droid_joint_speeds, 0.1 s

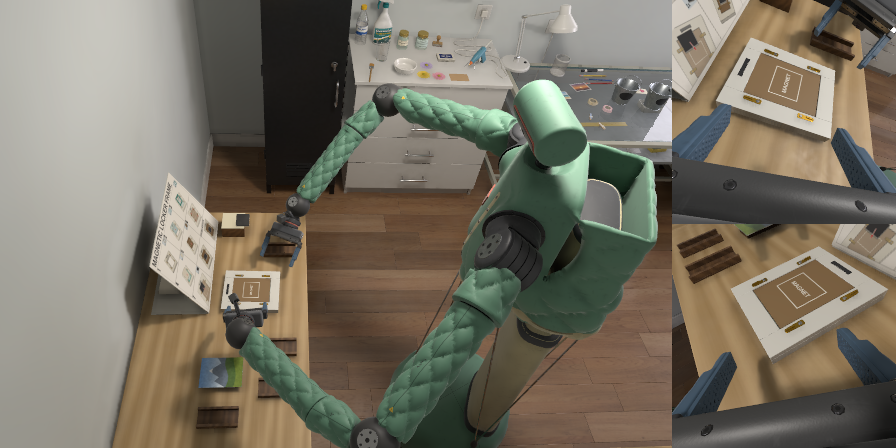R joints 80 24 -121 85 -4 19 -109, 782 92 61, 3 84 -54, 100 -1 4, 104. L joints 31 60 -48 95 -71 45 -57, 770 349 108, 31 -74 -60, -89 -45 9, 104. Torso joints 831. Camera 263 1205 1609, 18 -65 -74, -94 -34 7

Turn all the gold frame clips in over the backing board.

[0.16, -0.50, -0.25, -0.70, -0.11, 0.81, 0.07, 0.05, 0.07, -0.18, -0.10, -0.09, -0.23, -0.01, -0.13, 0.05, 0.001]
